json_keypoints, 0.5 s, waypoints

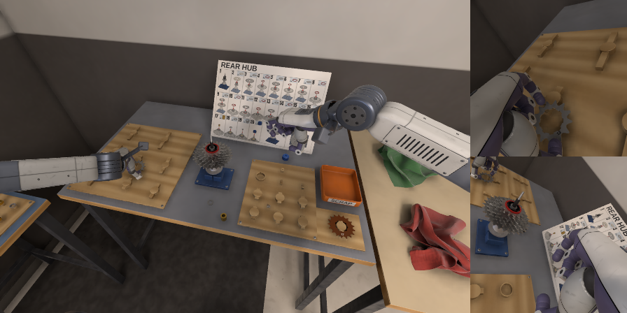R 590 -4 196, 10 18 -98, 49 85 20, 30, tips 16 16 107, 16 79 108, 6 44 75, -10 40 66, -21 39 60. L 557 483 10, 29 -6 -96, -66 -73 -15, 32, tips 16 -15 109, 16 -79 109, 6 -45 64, -10 -42 58, -22 -41 52. Base. Head 13 45. Camera 129 19 596, 68 16 -71, 23 -97 0
{"right": {"points": [578.1, -25.4, 313.0, 578.2, -25.6, 190.4, 602.7, 17.3, 200.7], "thumb": [15.8, 15.8, 106.9], "index": [15.8, 78.6, 107.7], "middle": [6.1, 44.0, 74.8], "ring": [-9.7, 40.5, 65.6], "little": [-21.1, 38.8, 59.5]}, "left": {"points": [522.3, 490.5, 124.4, 539.3, 463.6, 5.8, 574.2, 502.0, 13.6], "thumb": [15.7, -14.5, 108.6], "index": [16.1, -79.1, 108.6], "middle": [6.2, -44.9, 64.3], "ring": [-9.6, -41.6, 57.7], "little": [-21.6, -41.0, 52.1]}, "base": [0.0, 0.0, 0.000], "head": [0.229, 0.792]}

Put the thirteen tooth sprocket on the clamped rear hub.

{"right": {"points": [577.8, -25.5, 313.2, 577.9, -25.6, 190.6, 602.4, 17.2, 200.9], "thumb": [15.4, 16.3, 107.0], "index": [15.6, 78.4, 107.6], "middle": [6.1, 43.7, 75.1], "ring": [-9.8, 40.5, 65.4], "little": [-20.9, 39.1, 59.6]}, "left": {"points": [533.0, 445.6, 193.5, 549.6, 421.2, 75.7, 576.0, 446.7, 79.9], "thumb": [16.0, -26.9, 105.6], "index": [17.7, -67.1, 105.4], "middle": [6.2, -44.8, 63.4], "ring": [-10.1, -42.1, 56.8], "little": [-21.4, -41.4, 51.7]}, "base": [0.0, -0.1, 0.000]}
